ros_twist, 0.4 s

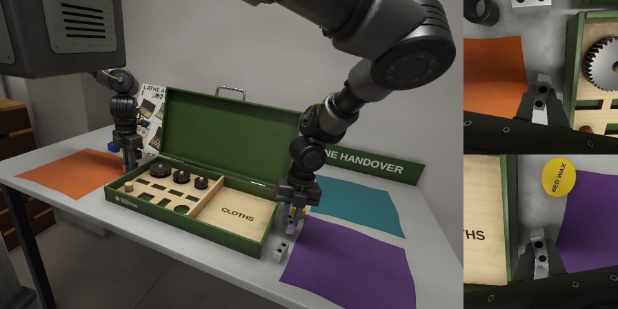R 318 -524 46, 0 0 -100, 15 -99 0, 19. L 440 51 44, 0 0 -100, -42 -91 0, 19. Base. Camera -266 -445 491, 89 16 -42, 22 -97 10

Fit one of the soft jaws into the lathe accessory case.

right_twist: {linear: {x: 0.001, y: 0.023, z: 0.118}, angular: {x: 0.00, y: 0.00, z: 0.17}}
right_gripper: {position: 0.013}
left_twist: {linear: {x: -0.008, y: -0.016, z: 0.118}, angular: {x: 0.02, y: 0.01, z: -0.15}}
left_gripper: {position: 0.013}
cmd_vel: {linear: {x: 0.000, y: 0.000}, angular: {z: 0.000}}
